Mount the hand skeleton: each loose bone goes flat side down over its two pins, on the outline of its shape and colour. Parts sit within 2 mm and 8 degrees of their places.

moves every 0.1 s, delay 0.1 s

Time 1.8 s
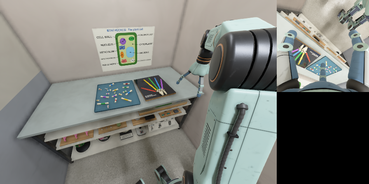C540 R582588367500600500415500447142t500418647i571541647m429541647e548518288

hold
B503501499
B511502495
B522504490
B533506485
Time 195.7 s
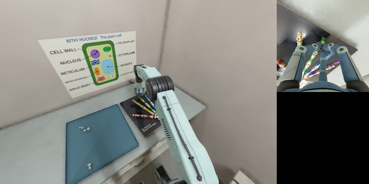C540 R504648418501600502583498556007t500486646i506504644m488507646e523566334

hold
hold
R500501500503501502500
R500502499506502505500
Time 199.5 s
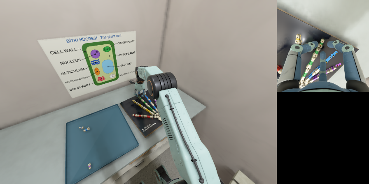C540 R504649418497600508585498552030t500477647i520511647m480511646e524561331

R500497500498500499500
R500500500499500500500
hold
R500500500
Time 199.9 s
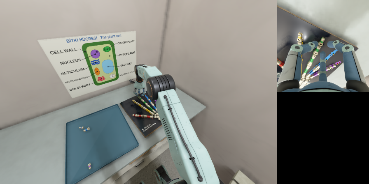C540 R504647418499600504585499552030t500477647i520511647m480511646e524564333

hold
R499499499
R497493494
R494488486
R487487474
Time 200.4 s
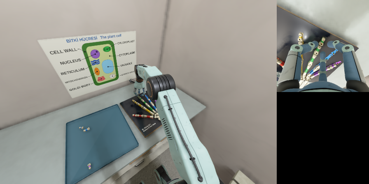C540 R503646416499600504585499552030t500477647i520511647m480511646e523560330

R481489462499500500500
R476492452
R473495446
R472498444
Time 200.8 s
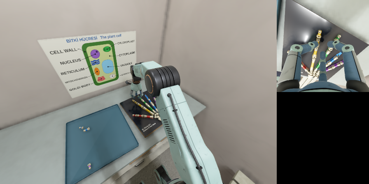C540 R496642401499600503585499552030t500477647i520511647m480511646e521548321

R472500444
R472500445
R472500444498500500500
R473500444
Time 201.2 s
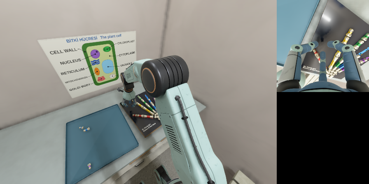C540 R482641373499600503585499552030t500477647i520512647m480511646e517533304

R472500444
R472499444
R472500445
R471500444
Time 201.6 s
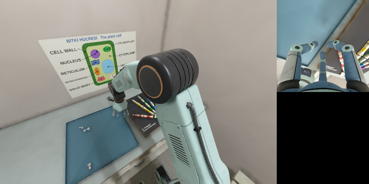C540 R469641349499600503585499552030t500477647i520512647m480511646e515526292

R471500443498500500500
R473500445
R472501445
R472503445
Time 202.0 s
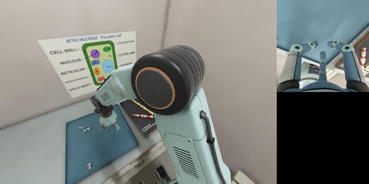C540 R457641324500600502585499552030t500477647i520512647m480511646e513523284

R472506443
R472509445498500500500
R473511448
R477513456
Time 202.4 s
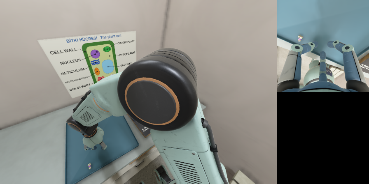C540 R444644299500600501585499552030t500477647i520512647m480511646e506525278

R483514466
R489515477
R493514486
R496510494
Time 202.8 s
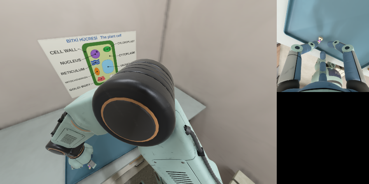C540 R438650286500600500585499552030t500477647i520512647m480511646e499528275

hold
R500502500
hold
hold
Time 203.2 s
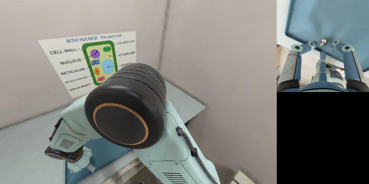C540 R437652285500600500585500552030t500477647i520512647m480511646e498528275

hold
R501504501500499500500
R502508502
R501511502
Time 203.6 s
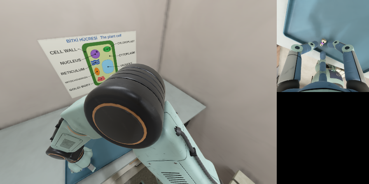C540 R437654285500600500585500553030t500477647i520512647m480511646e498528276

R500511501
R500509500
R500506500
hold
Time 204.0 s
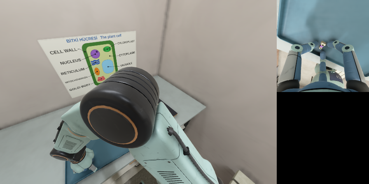C540 R438658285500600500585500553030t500477647i520512647m481511646e495531277

R500501500
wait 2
Rt500511500i491494500m509495501
R500500500t500504499i496498499m503498499
Rt500505498i494496498m505497498
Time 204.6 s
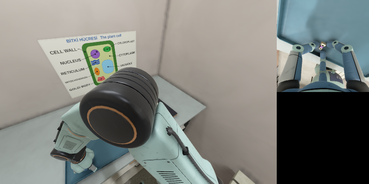C540 R438658285500600500585500553018t500483647i515509647m485509647e495531277

Rt500505498i494497497m505497497
Rt500505499i495497499m504497499
R500499500t500503500m503498500
R500496500i498497499
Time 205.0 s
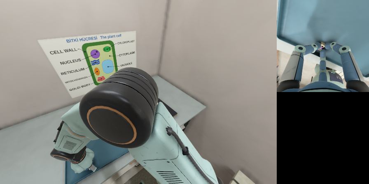C540 R438658285500600500585500553012t500485646i512508646m489506645e495531277

R500493500t500502499
R500490500t500503499
R500488500
R500492500
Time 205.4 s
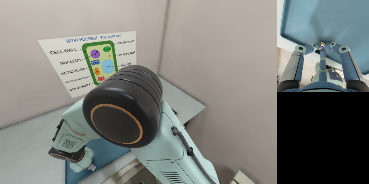C540 R438655285500600500585500553011t500485646i511508646m490506645e497529276

hold
hold
hold
R504487506500496500500
R510475513500492500500
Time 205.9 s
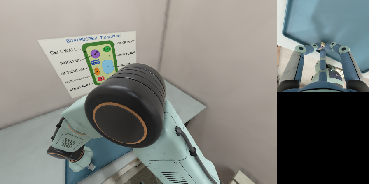C540 R438653286500600500584500554011t500485646i512508646m490506645e500527276

R519475524500485500500
R526481535500479500500
R532487545500473500500
R537492550501470499500
